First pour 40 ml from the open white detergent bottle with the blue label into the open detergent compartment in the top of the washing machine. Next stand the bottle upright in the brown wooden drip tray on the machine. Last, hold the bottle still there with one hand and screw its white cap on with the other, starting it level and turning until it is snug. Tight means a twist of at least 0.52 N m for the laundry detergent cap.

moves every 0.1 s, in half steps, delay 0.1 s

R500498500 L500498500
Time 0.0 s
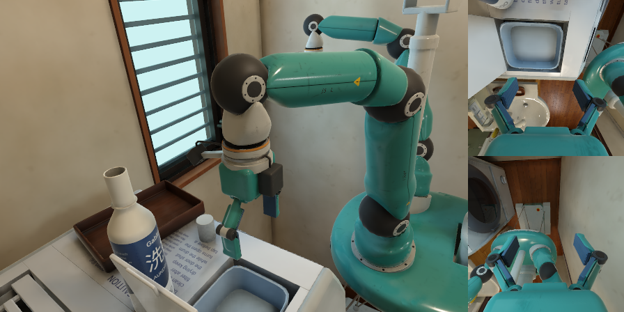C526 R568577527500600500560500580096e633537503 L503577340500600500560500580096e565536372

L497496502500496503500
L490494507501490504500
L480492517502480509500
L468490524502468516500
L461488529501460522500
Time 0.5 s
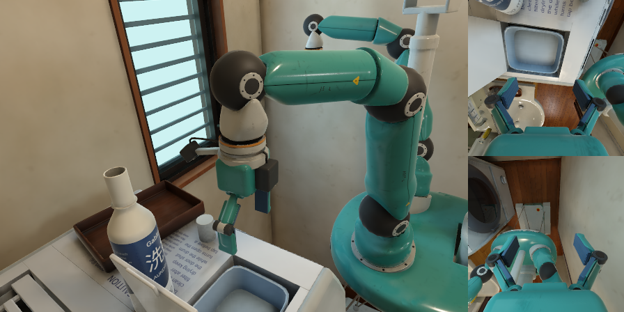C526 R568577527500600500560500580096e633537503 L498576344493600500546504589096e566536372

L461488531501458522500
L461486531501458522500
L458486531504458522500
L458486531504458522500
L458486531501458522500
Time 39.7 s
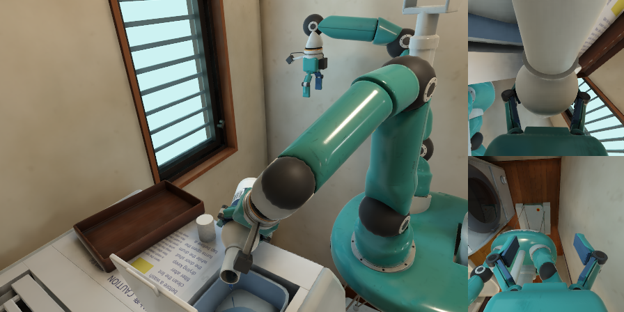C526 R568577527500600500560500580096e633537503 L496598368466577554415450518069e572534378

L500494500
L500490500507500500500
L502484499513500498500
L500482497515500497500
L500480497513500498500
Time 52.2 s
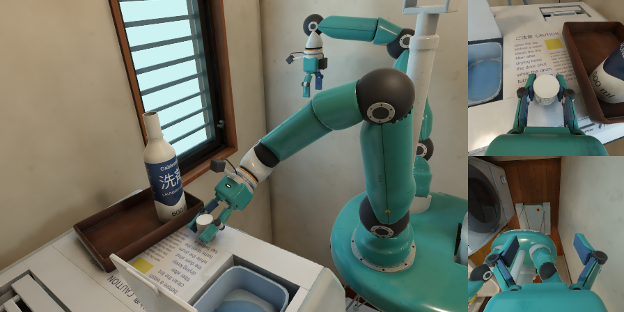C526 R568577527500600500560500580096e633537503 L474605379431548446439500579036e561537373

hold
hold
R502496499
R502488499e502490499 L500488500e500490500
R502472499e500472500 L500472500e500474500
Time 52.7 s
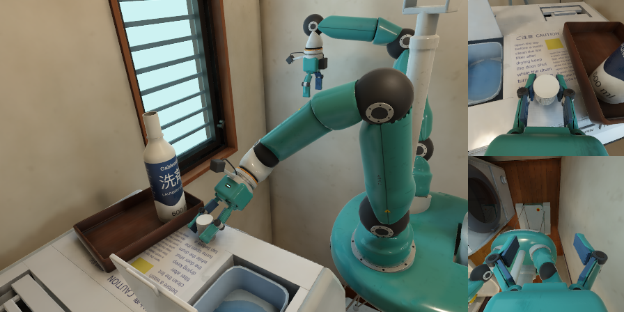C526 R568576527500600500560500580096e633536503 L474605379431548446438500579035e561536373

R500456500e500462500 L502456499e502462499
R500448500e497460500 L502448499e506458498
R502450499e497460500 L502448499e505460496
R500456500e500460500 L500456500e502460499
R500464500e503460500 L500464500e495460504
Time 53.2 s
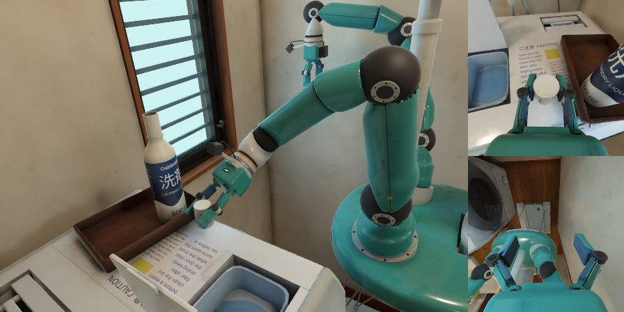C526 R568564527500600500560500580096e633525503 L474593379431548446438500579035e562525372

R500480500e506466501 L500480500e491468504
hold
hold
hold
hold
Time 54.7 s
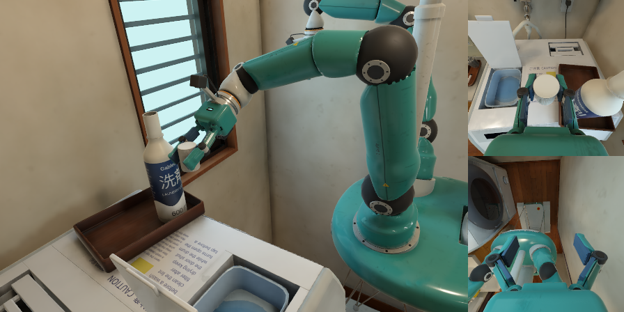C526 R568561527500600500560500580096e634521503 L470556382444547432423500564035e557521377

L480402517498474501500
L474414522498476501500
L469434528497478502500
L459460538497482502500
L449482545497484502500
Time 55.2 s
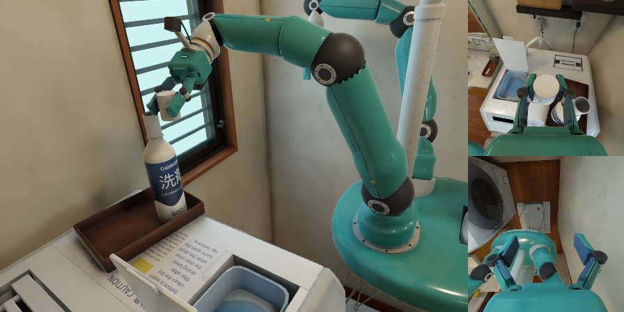C526 R568561527500600500560500580096e634521503 L465535388459548422412500547035e544524390

L447494546497488500500
L452500540497490500500
L469502525497494502500
L485502513497496502500
L495498504
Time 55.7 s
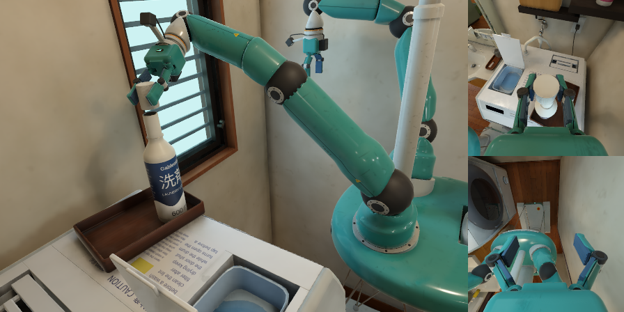C526 R568561527500600500560500580096e634521503 L452534399468547418407500537035e526539414

hold
hold
hold
hold
L500498497
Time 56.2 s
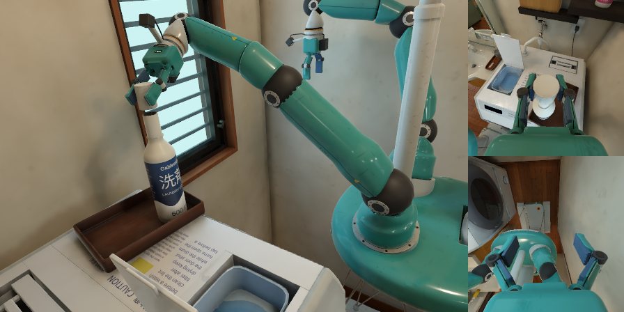C526 R568561527500600500560500580096e634521503 L452534400468547417407500536035e525540415

L501500494
L500504493
L499508496
L502508499
L502508499
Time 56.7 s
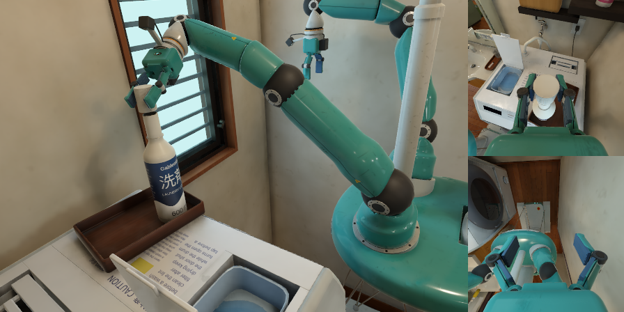C526 R568561527500600500560500580096e634521503 L452535399468546417407500536035e526538413

L502508499
L502508499
L500508500
L500498500
hold
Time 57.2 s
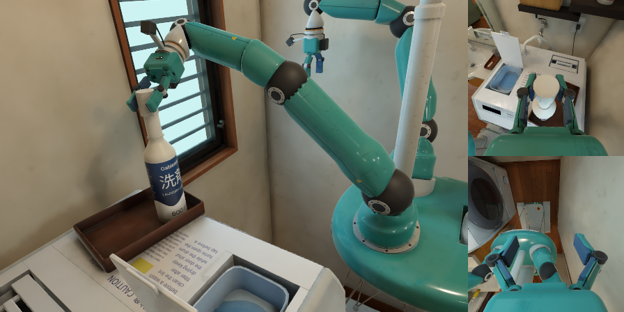C526 R569561527500600500560500580096e634521503 L452537399468547418407499536035e527537411

hold
hold
hold
hold
L500488500
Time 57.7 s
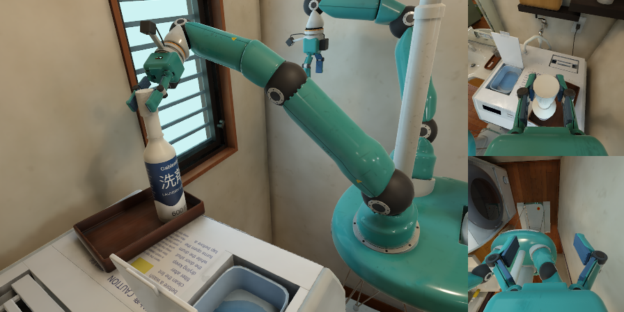C526 R568561527500600500560500580096e634521503 L452537399468546417407500536035e527537411

L500482500
L502486499
hold
hold
hold
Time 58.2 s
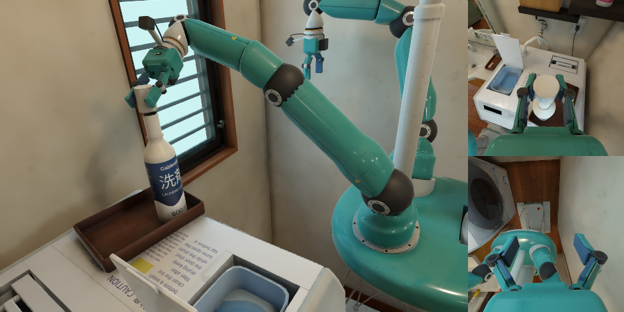C526 R568561527500600500560500580096e634521503 L452535399468547417407500536035e526539413

hold
L500500497
L502504496
L502506496
L502508499
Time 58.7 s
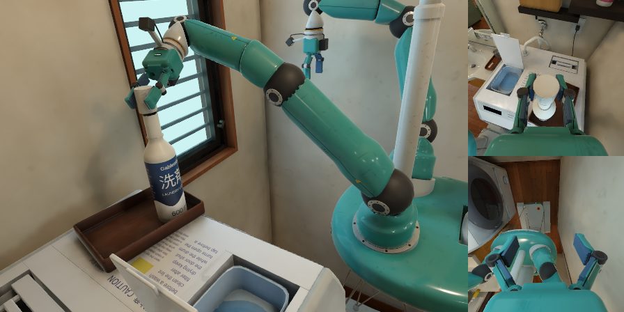C526 R568561527500600500560500580096e634521503 L452536398468546417407500536035e526538412

L502510499
L502508499
L500498500
hold
hold
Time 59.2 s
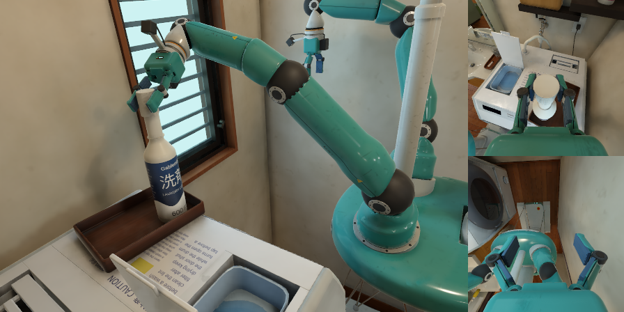C526 R569561527500600500560500580096e634521503 L452537398468547418407500536035e527537411

hold
hold
hold
L500488500
L500482500
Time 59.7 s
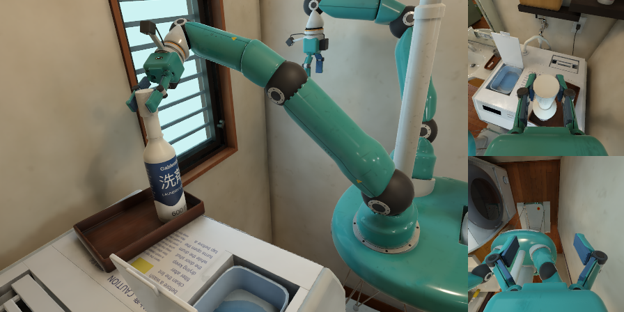C526 R568561527500600500560500580096e634521503 L452537398468547417407500536035e527537411

L502486499
hold
hold
hold
hold
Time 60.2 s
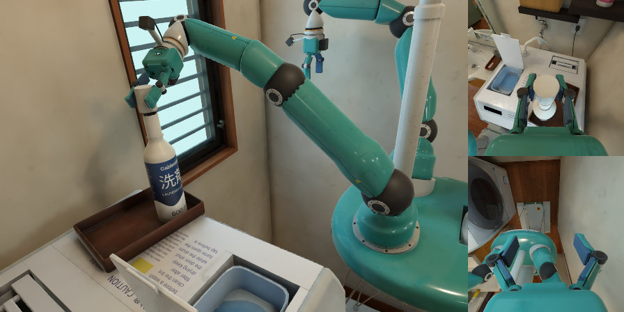C526 R568561527500600500560500580096e634521503 L452535398468546417407500536035e526538412

hold
L502502499
L502506499
L502508499
L502508499
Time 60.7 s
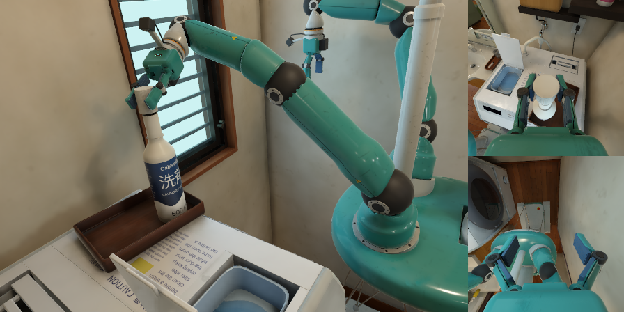C526 R568561527500600500560500580096e634521503 L452536398468546417407500536035e527537411

L502508499
L500508500
L500498500
hold
hold
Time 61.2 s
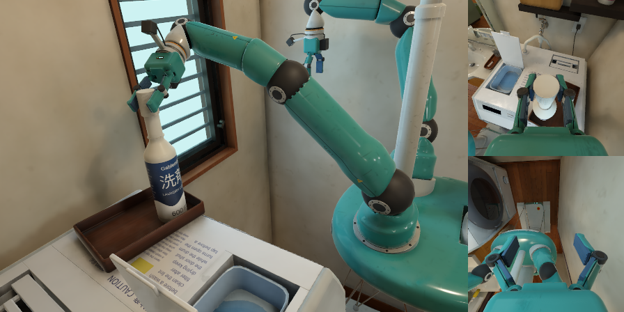C526 R569561527500600500560500580096e634521503 L453537398468547418407500536035e527537410

hold
hold
L499498498
L499496498
L500490500
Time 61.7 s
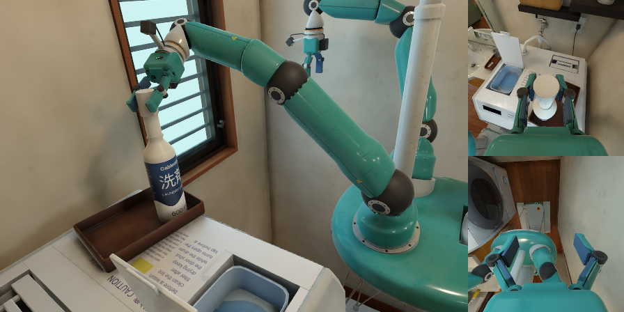C526 R568561527500600500560500580096e634521503 L452537398468547418407500536035e527537411

L500482500
L502484499
hold
hold
hold
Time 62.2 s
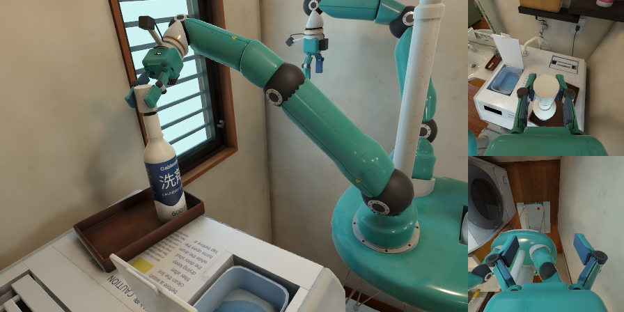C526 R568561527500600500560500580096e634521503 L452535398468546417407500536035e526538412

L501500502
L502504503
L502502503
hold
hold
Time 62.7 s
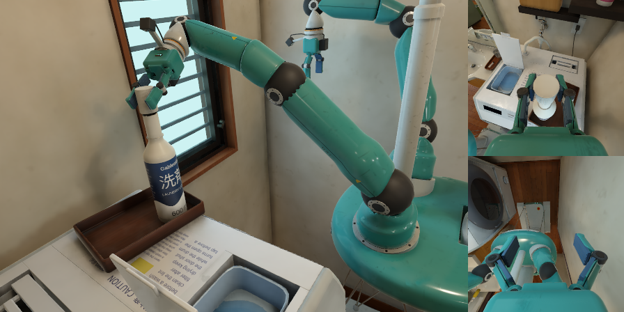C526 R568561527500600500560500580096e634521503 L452536399468546417407500536035e526538412

hold
L502500499
L502504499
L502508499
L500508500
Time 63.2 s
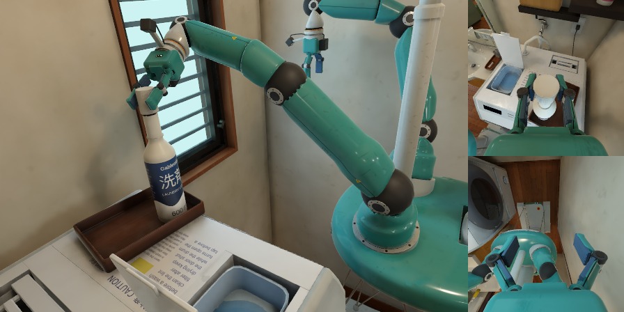C526 R568561527500600500560500580096e634521503 L452536399468546417407500536035e527537411

L500508500
L502510499
L502508499
L502508499
L502508499
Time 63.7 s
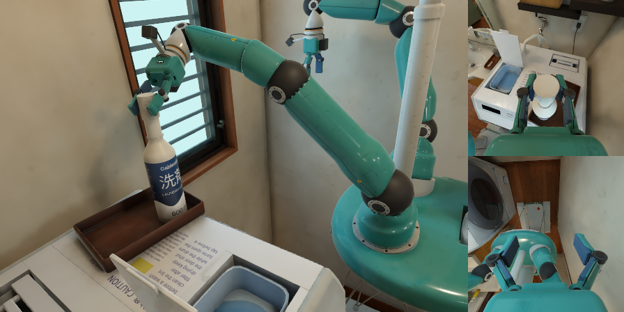C526 R568561527500600500560500580096e634521503 L452539399468546417407500536035e527536410

L502508499
L502510499
L502508499
L502508499
L502508499
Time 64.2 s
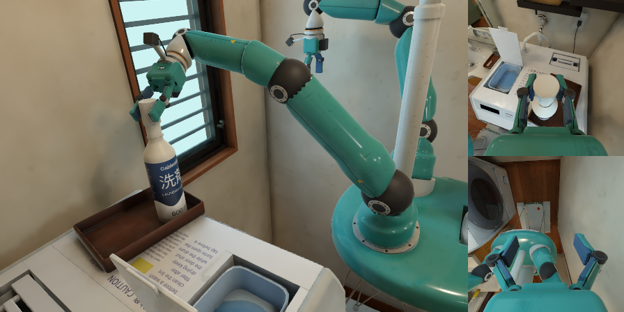C526 R568561527500600500560500580096e634521503 L452543399468546417407500536035e528535408

L500508500
L500508500
L502510499
L502508499
L502508499
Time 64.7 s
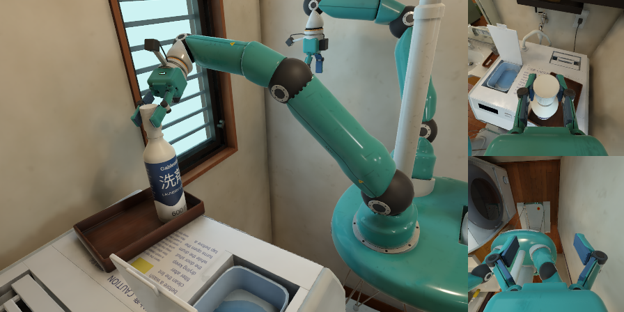C526 R568561527500600500560500580096e634521503 L452546399468546417407500536035e529535407

L500508500
L500508500
L502510499
L502498499
hold
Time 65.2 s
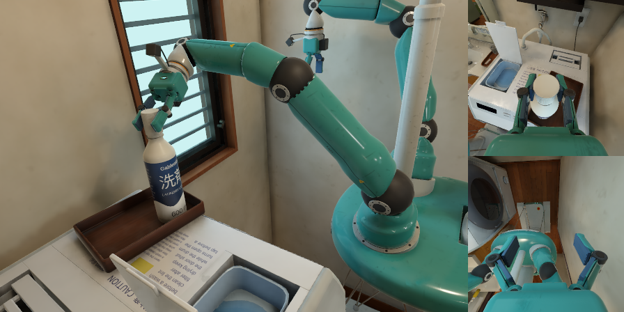C526 R568561527500600500560500580096e634521503 L452548399468546418407499536035e529534406

hold
hold
hold
hold
hold
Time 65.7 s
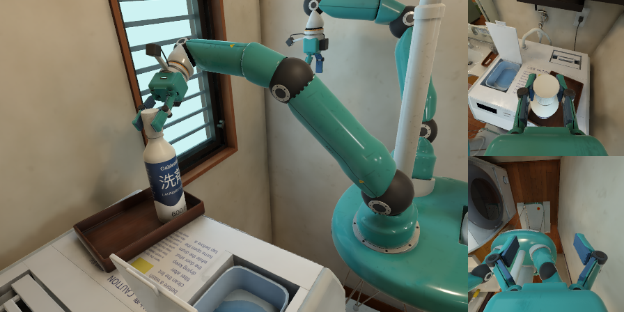C526 R568561527500600500560500580096e634521503 L452548399468547418407500536035e529535406

L500500500500512500500
L497504500500528500500
L499508498500536500500
L498508501499536498500
L495510504499536498500
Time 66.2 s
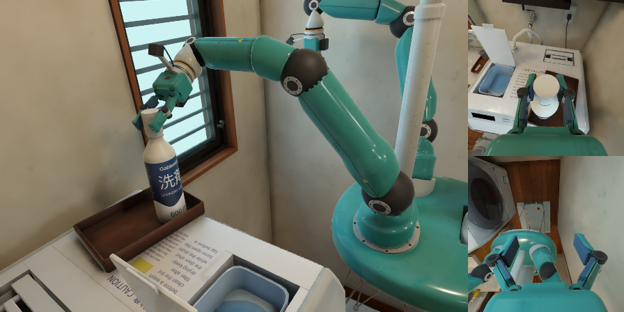C526 R569561527500600500560500580096e633521503 L452548399454547424414499551035e535529399

L494510502499536498500
L496512501499538498500
L497512502499538498500
L495512504499538498500
L495512504499538498500
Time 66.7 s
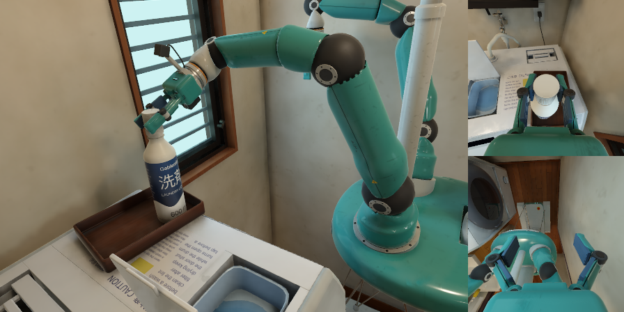C526 R569561527500600500560500580096e634521503 L452548400429546446439499579035e549523384

L495512504499536498500
L497512502499536498500
L497512502499538498500
L497510502499538498500
L495510504499538498500
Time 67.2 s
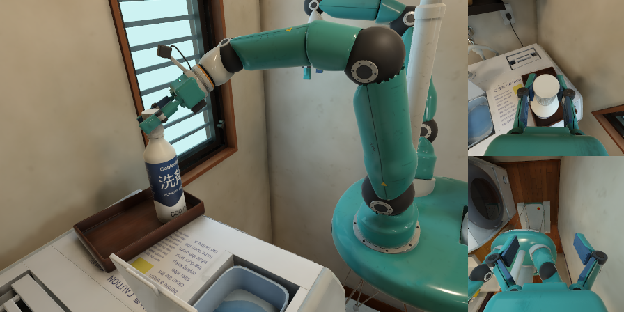C526 R569561527500600500560500580096e634521503 L451548400415546473470499595035e560521374

L496512505499538498500
L498512504499536498500
L498512504499536498500
L498512504499538498500
L500514503499538498500
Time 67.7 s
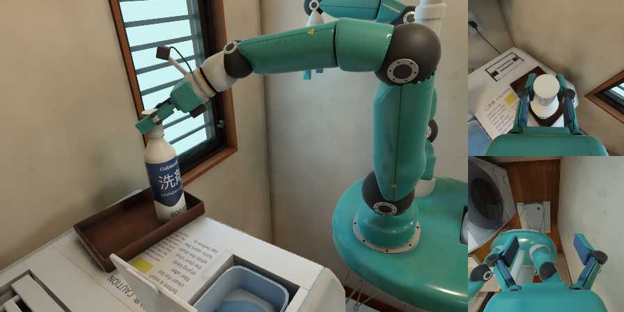C526 R569561527500600500560500580096e634521503 L451548401411546504504500600035e568521369

L500514503499536498500
L496514498496534498500
L495516494495534496500
L498516501496538498500
L500512507499542498500
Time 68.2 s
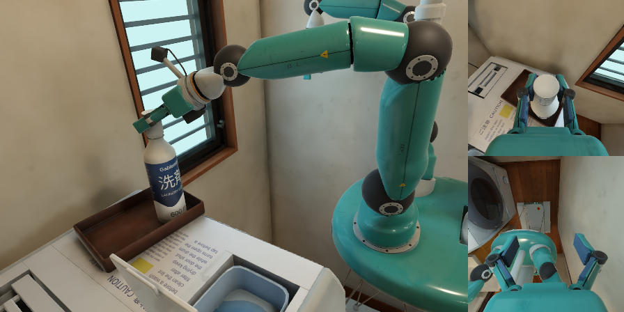C526 R569561527500600500560500580096e634521503 L451548402416546529533500595035e570520370

L500512507499542498500
L499512506499538498500
L500512507499538498500
L499512506499538498500
L500512503499538498500
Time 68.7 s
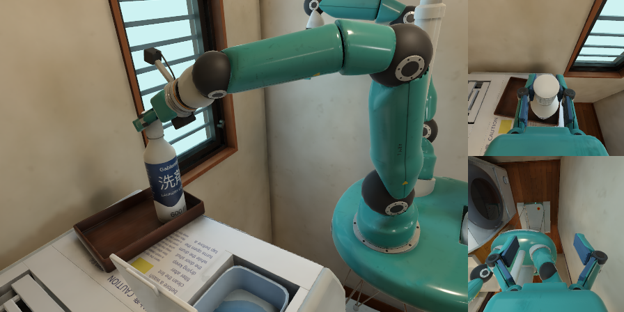C526 R569561527500600500560500580096e634521503 L452548403434546559566501575035e561522371

L501512504500538500500
L501510504500538500500
L500510503500538497500
L500510503502538499500
L501510502500528500500
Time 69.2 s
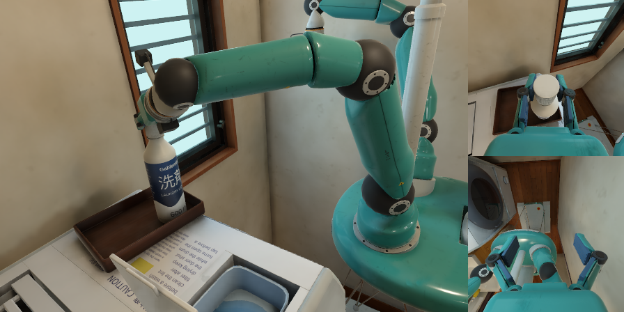C526 R568561527500600500560500580096e634521503 L452548404458547578588500548035e546527370

hold
hold
L497502500502500499517
L496494498
L497492500
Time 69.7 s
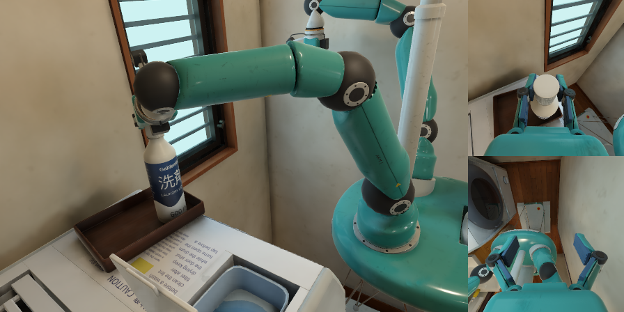C526 R568561527500600500560500580096e634521503 L452548404464547581592500540035e543529370

hold
hold
hold
hold
L500498500500498500500
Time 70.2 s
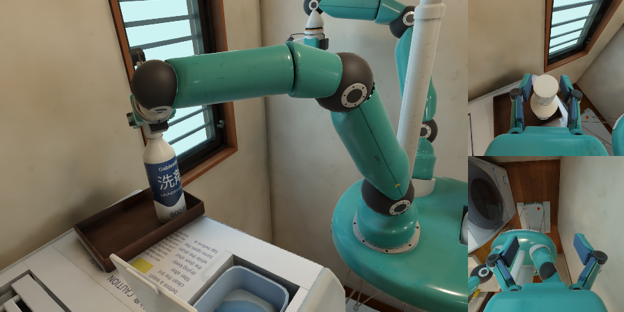C526 R568561527500600500560500580096e634521503 L452548404464546581592500540052e543529370

L500498500497488500500
L500498497496474498500
L500498497495458496500
L498498497494446495500
L498498497494442492500
